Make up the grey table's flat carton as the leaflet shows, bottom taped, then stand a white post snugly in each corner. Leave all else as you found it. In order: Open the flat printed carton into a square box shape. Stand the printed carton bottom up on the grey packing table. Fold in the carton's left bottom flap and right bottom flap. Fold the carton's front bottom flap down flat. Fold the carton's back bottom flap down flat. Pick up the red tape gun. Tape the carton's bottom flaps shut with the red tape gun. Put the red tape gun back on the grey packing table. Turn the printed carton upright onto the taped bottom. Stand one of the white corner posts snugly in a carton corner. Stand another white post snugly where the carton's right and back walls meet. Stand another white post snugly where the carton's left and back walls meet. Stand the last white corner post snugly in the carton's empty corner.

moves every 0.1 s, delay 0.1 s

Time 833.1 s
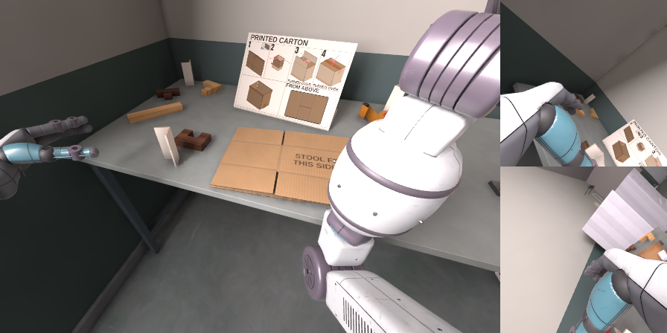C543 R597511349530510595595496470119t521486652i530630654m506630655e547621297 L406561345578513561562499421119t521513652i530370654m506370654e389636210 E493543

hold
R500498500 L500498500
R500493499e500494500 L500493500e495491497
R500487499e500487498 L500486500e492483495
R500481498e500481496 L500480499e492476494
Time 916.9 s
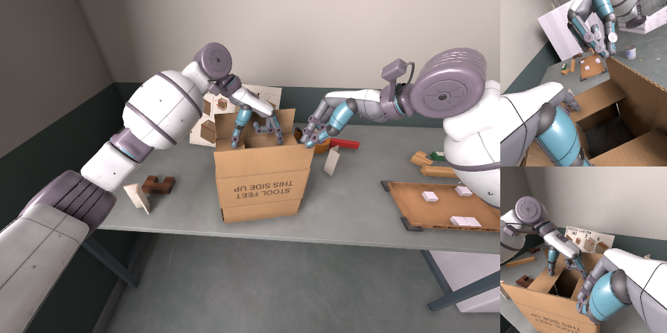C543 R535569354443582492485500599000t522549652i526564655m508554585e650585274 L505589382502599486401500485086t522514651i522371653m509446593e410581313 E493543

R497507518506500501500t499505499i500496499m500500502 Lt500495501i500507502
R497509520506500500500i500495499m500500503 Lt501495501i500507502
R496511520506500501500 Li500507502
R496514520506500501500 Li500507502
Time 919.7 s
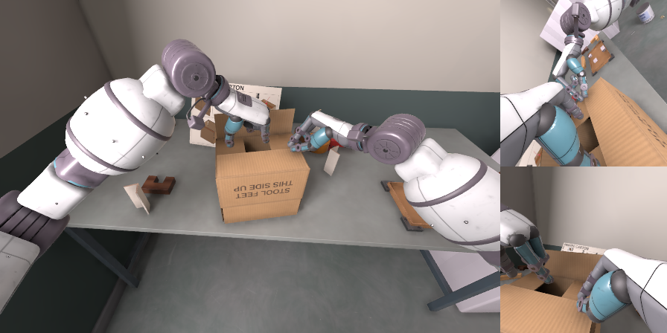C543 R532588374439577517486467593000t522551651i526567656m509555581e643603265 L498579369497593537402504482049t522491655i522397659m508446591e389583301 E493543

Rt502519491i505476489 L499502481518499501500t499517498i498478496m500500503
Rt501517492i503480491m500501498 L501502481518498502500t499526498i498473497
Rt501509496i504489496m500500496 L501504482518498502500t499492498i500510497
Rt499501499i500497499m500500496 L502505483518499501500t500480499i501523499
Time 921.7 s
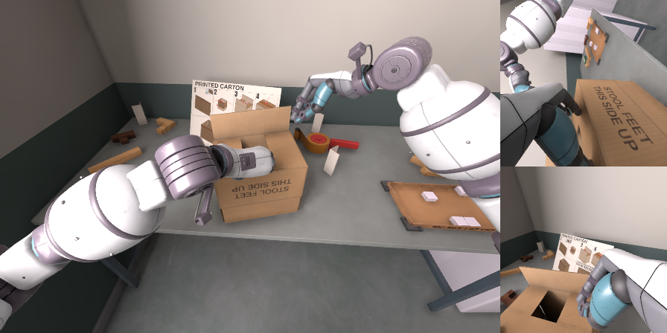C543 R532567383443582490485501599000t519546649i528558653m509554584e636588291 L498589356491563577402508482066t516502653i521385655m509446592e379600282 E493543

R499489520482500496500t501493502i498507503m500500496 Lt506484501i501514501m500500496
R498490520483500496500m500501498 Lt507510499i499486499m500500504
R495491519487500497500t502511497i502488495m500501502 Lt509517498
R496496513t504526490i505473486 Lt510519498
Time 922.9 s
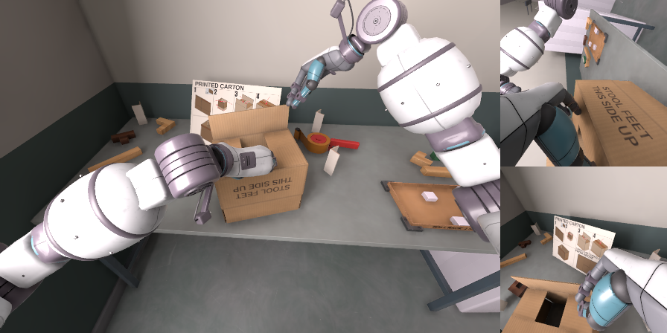C543 R530562392447578467486530594000t520544650i529561654m509556577e622578310 L498588356490563577402507482074t521507652i521381654m509446593e379600282 E493543

Rt500497501i499502501m500499506 Lt511499501i500501500
Rt501503500i500496499m500499506 Lt511498501
R495500505t502519495i502480492m500499505 L500504501t511497501
R482500519503500500500t504531488i505468483m500500501 L500508502498499496500t511497501
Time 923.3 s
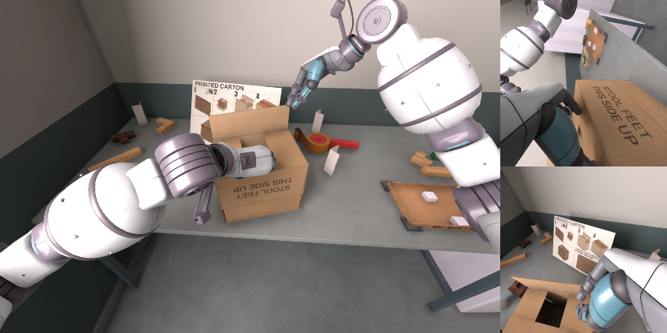C543 R530562392447578467486530594000t520541651i528562655m509555583e622578310 L498588356490563577402506482072t522506653i522381654m509446593e379599283 E493543

R473501528504500500500t504530487i502472483m500501497 L500511502498499494500t511497501
R479502520503500500500t504520492i500482490m500500496
R492501508t505512496i502487493m500500496 Lt516498501
Rt505504499i503494498m500500497 Lt518498501
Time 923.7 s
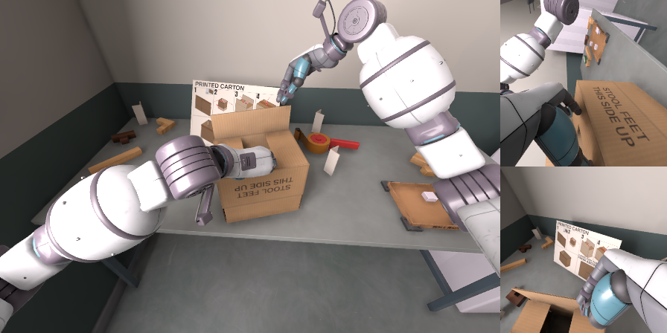C543 R523562399447579470485527595000t516549649i526557652m509555580e615577316 L498589356491564577402508481069t516503653i522381654m509446593e380601282 E493543

R502500501t504497501i502501501m500501497 Lt519498501
Rt504491502i502507502m500501497 Lt520498501
Ri499507502m500500501 Lt521499501
R498501503t502496501i500504501m500499504 Lt522500500
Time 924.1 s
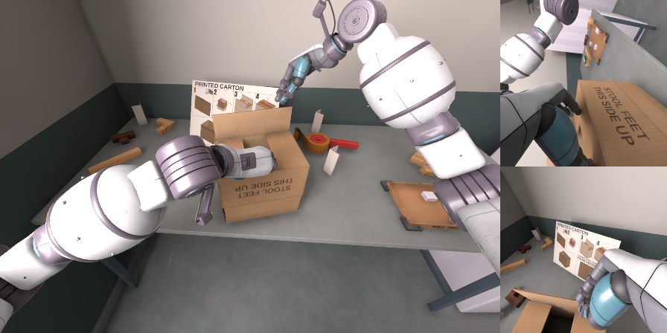C543 R523562400447579470485526595000t519543650i528562654m509556577e615577316 L498589356491563577402508482067t516500653i522381654m509446593e379601282 E493543

R498502503t502514496i502486494m500499506 Lt523501500
Rt504529489i505471485 Lt523502500
R500501502t505531487i504470483m500501500 Lt524502500
Rt504521492i503479489m500500496
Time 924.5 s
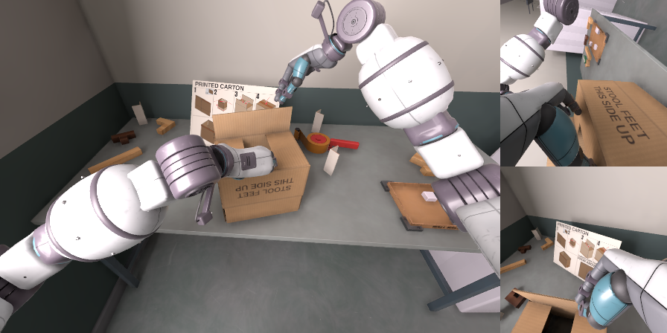C543 R522563400447579470485526595000t518548649i527558652m509555582e614577316 L498589356491563577402508482067t517501653i522381654m509446593e379600282 E493543

Rt505513495i504485493m500500497 Lt525502500
R499502502t505506498i504493497m500501497
R495508504500498500500t504499500i503500500m500501497 Lt526501500
R491514506500495500500t503492502i502507503m500501497
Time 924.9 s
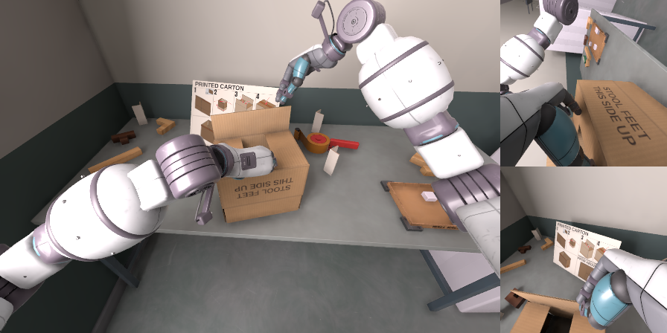C543 R522563400447579470485526595000t517547649i528558653m509556578e614577316 L498589356490563577402507482069t519503653i522381654m509446593e379600283 E493543

R492517506t501491502i498508503m501500500 Lt526499499
R495515504500498500500m500499504 Lt527499499
R499511497498499500500t501509497i501489495m500498507 Lt527498499
R502507490496499500500t504525491i504473487
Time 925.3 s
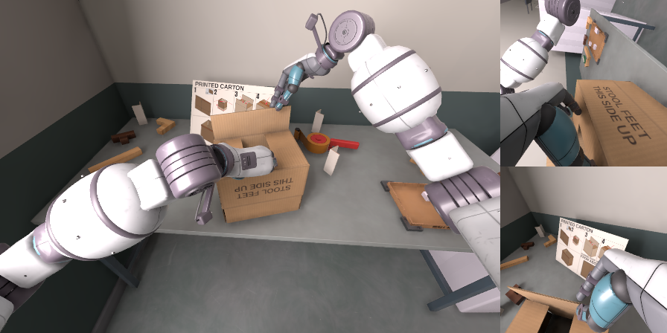C543 R520569401448579467480526595001t519539651i528565656m509555579e612580317 L498588356490563577402507482070t520504653i522381654m509446593e379600283 E493543

R503505485495500499500t505533486i505466480m500500501 Lt527498500
R503506483494500498500t505531488i506467482m500501498 L499510503t527498500
R503509483494500498500t507531488m500501497
R503511484493499499500t507531488m500501497
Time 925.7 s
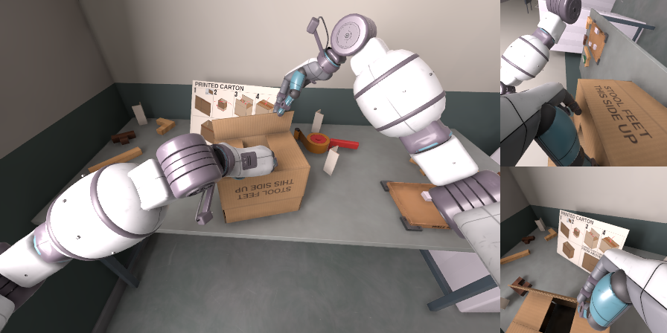C543 R521570395449577462481533593000t518545650i526560654m509555581e614581315 L498588356490563577402507481068t522502653i522381654m509446593e379600283 E493543

R502515484493499499500t506527489i507473484
R501517485492499498500t506523491i505476487 Lt525502499
R500519487492499498500t506519494i504480490m500500501
R500520488493499498500t506515496i503485493m500499502 Lt525504498
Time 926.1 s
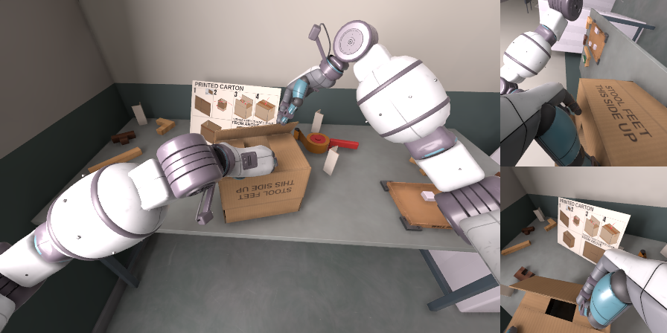C543 R523574387451574455482542589000t517547650i526557652m509556579e616583313 L498588356490563577402507481065t522499654i522381654m509446593e379600284 E493543

R500522490493500498500t506512498i502488495m500499503
R500523492493500498500t505508499i501493497m500499503 Lt525506498
R500524496492500499500t505505500i501495498m500499504 Lt524506498
R500524498492500499500t505503500i500501500m500500504 Lt524507498
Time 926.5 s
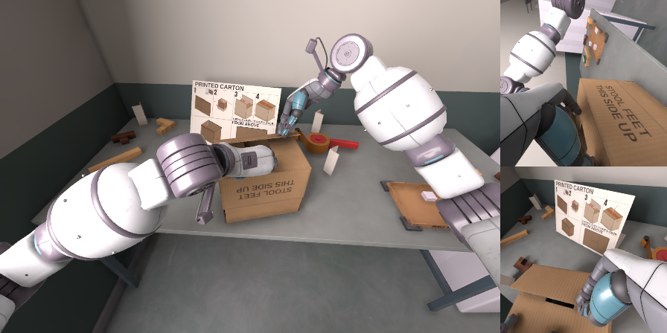C543 R524582382452571448483550585000t517545652i526557653m509555582e618585310 L498588356490563577402507481065t522499653i522381654m509446593e379600283 E493543

R499521500494500499500t505505500i500501500m500500504 L497511506499496493500t524508498
R498516501496499498500t504506499i500499500 L496509507500492490500t523508498
R499510502t504507499i500497499 L496509508500488489500t523509498
R499505502499500499500i501496498 L496509510500485490500t523509498
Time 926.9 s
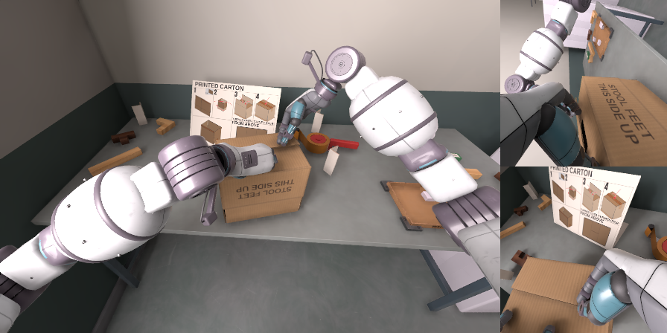C543 R524588381454567442483557580000t518546652i526559653m509554587e617587310 L498587357487563577404511475065t521499653i522381654m509446593e381602283 E493543

Rt505508498i501495498 L496510512500481492500t523510498
Rt505509498i501494498 L495511512500480494500t523511498
Rt504503500i500499500m500500496 L495512512499479495500t523512498
Rt504499500i500503501 L494512513499479496500t522513498
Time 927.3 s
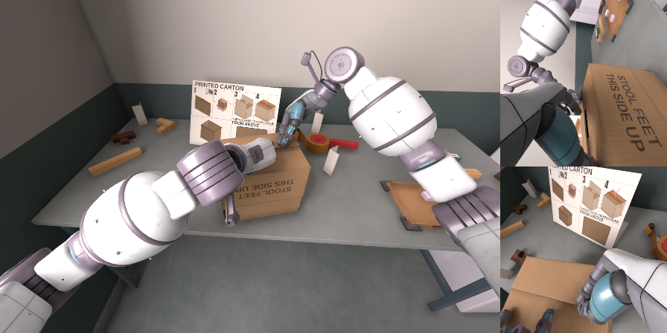C543 R524588381454567442483557580000t518546652i526559653m509554587e617587310 L496587361471563572413515452063t521497653i522381654m509446593e391609285 E493543

L494512513500479496500t522515497
Rm500500501 L494512513500480497500
Rt503502500 L494512513500480497500t522514497
L494511513501480497500e524506506
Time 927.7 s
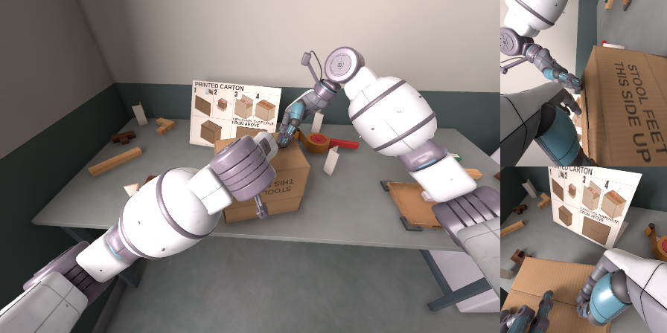C543 R524588381454567442483557580000t518544652i527558653m509554583e617587310 L494587364452564560430514430068t520502653i522381654m509446593e406613291 E493543

Ri499504501 L495512511500483498500
Rt503501499 L495514510498486500500
Ri500505501m500500501 L495516508495491501500
L496516507494495502500t522502500
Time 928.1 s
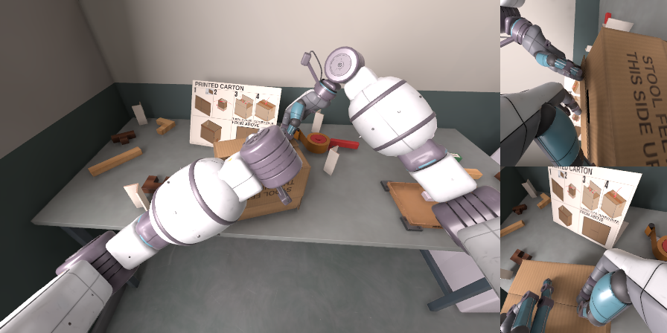C543 R524589381454567442483557580000t518543652i527558653m509555585e617587310 L493589367438564544448508415078t520512651i522381654m509446593e417612296 E493543

L497514505496498501500t522498500
Rt502502500 Lt521495501i502501501
Lt520493501i503502501
Lt519492501
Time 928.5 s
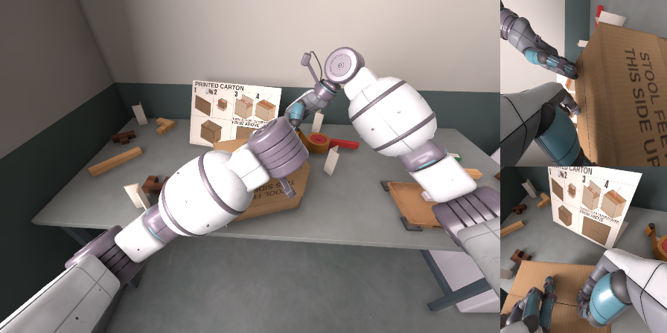C543 R524589381454567442483557580000t519544652i527559653m509554585e617587310 L492590368434565539449500414078t523512652i519380654m509446593e421610299 E493543

Rt502501500 Lt519490501
Lt519489502i504504502
Lt518487502
R501502503 Lt518486502
Lt518485502i505506501
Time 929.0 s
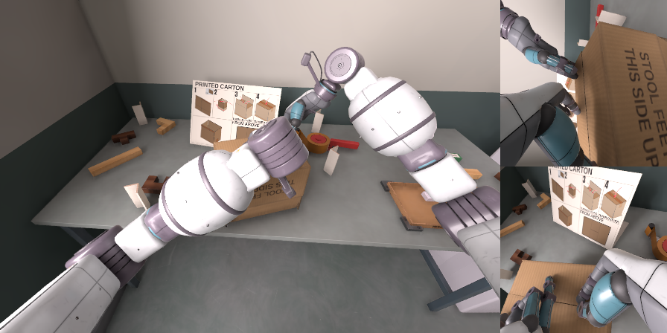C543 R524589381454567442483557580000t519544652i527559653m509554585e617587310 L492590368434565538450500414078t522510652i520379654m509446593e421610299 E493543

Lt518483502
Lt518482503i505508502
Lt518481502
Lt518481502i505509502
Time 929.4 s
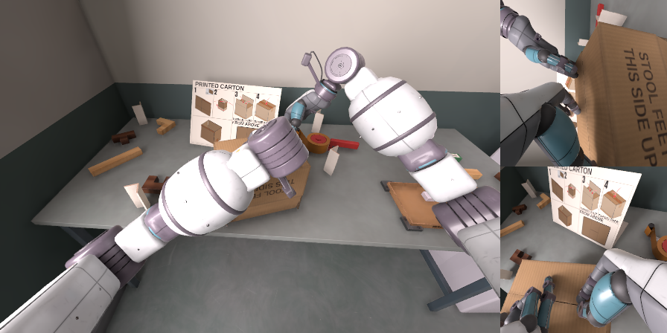C543 R524589381454567442483557580000t519544652i527559653m509554585e617587310 L492590368434565538450500413075t522508653i520379654m509446593e421610299 E493543

Lt518480502
R500502502 Li505510502
Lt519480502
R502497502 Lt519479502
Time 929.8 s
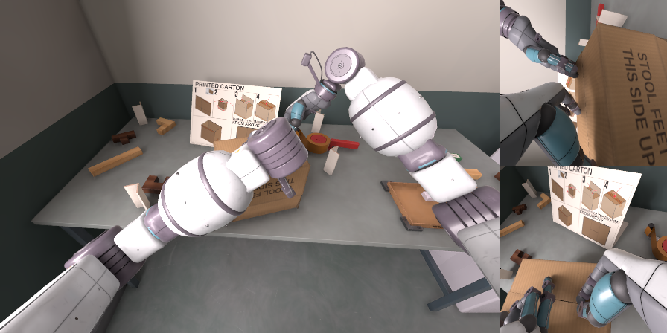C543 R524589381454567442483557580000t519544652i527559653m509554585e617587310 L492590368434565539450501413073t521506653i521380654m509446593e421610299 E493543

R505488503 Lt519479502i505509502
R508480504 Lt519478501i505510502
R509478505
R508483504 Lt520479501i505510502
